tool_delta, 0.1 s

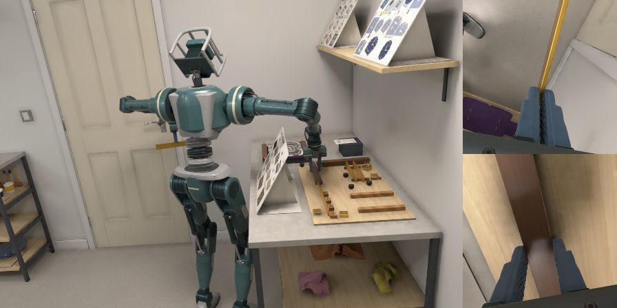R 351 725 1717, 0 100 0, 100 0 -8, 29. L -431 657 2256, 0 100 0, -14 0 99, 4. Base. Camera 770, -3 33 94, 99 11 0

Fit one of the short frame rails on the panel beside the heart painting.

R500500487500500500490 L500500500500500500497 B500500500
